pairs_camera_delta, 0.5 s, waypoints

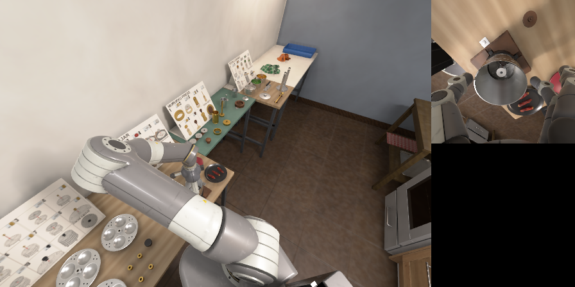R -121 225 965, 0 67 74, -30 -71 64, 116, tips 0 -73 176, 30 110 168, 0 66 178, -30 111 168. Base. Camera 975, 0 -67 -74

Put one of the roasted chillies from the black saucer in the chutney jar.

position x=+0 y=+1 z=+0 rotation rx=+0.1 ry=+0.0 rz=-0.4 grip=-2 thumb thumb_x=+0 thumb_y=+2 thumb_z=+0 index index_x=+0 index_y=+15 index_z=-11 middle middle_x=+0 middle_y=+2 middle_z=+0 ring ring_x=+0 ring_y=+13 ring_z=-11 | base forward=+0 left=+0 turn_left=+0.0
